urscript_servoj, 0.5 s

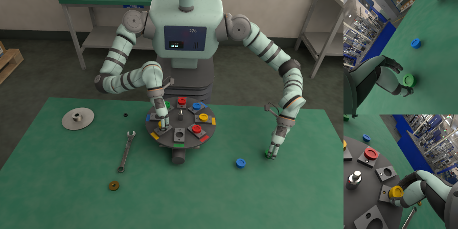R joints 53 32 -35 117 74 -118 82, 493 -66 125, 0 0 -100, 94 34 0, 28, tips 14 17 105, 18 58 105, 3 58 105. L joints 25 59 -10 99 81 -74 22, 529 366 43, 0 0 -100, -94 34 0, 51, tips 12 -8 105, 18 -71 105, 3 -71 105. Torso joints 218. Base. Camera 1142 18 822, -71 -6 -70, -7 100 -1
servoj([0.9327, 0.5606, -0.6150, 2.0464, 1.2852, -2.0510, 1.4355]) # right
rq_move(165) # right
set_thumb([0.014, 0.017, 0.105]) # right
set_index([0.018, 0.058, 0.105]) # right
set_middle([0.003, 0.058, 0.105]) # right
servoj([0.4293, 1.0285, -0.1811, 1.7275, 1.4194, -1.2916, 0.3761]) # left
rq_move(95) # left
set_thumb([0.012, -0.008, 0.105]) # left
set_index([0.018, -0.071, 0.105]) # left
set_middle([0.003, -0.071, 0.105]) # left
set_torso([0.218])
set_base([0.000, 0.000, 0.0000])

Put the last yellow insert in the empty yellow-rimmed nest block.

servoj([0.9202, 0.5602, -0.6178, 2.0390, 1.2627, -2.0281, 1.4156]) # right
rq_move(212) # right
set_thumb([0.016, 0.039, 0.099]) # right
set_index([0.017, 0.043, 0.101]) # right
set_middle([0.004, 0.050, 0.102]) # right
rq_move(94) # left
set_thumb([0.012, -0.007, 0.105]) # left
set_index([0.018, -0.070, 0.105]) # left
set_base([0.000, 0.000, -0.0004])
